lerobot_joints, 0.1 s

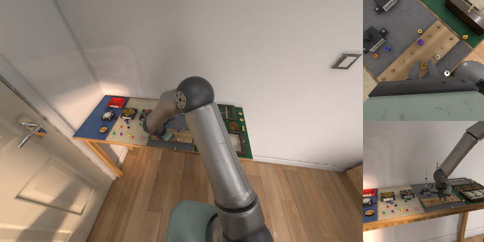R joints -31 48 18 103 -66 49 -43, 490 295 35, 40 -32 -86, -63 -77 0, 22. Torso joints 536. Camera 10 162 743, 65 10 -76, 15 -99 0
{"j1.pos": -31.3, "j2.pos": 48.1, "j3.pos": 18.5, "j4.pos": 103.3, "j5.pos": -66.2, "j6.pos": 49.4, "j7.pos": -43.4, "grip.pos": 20, "t1.pos": 536.3}

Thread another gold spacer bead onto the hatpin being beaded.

{"j1.pos": -31.4, "j2.pos": 48.4, "j3.pos": 18.3, "j4.pos": 103.4, "j5.pos": -66.8, "j6.pos": 49.0, "j7.pos": -43.2, "grip.pos": 20, "t1.pos": 536.4}
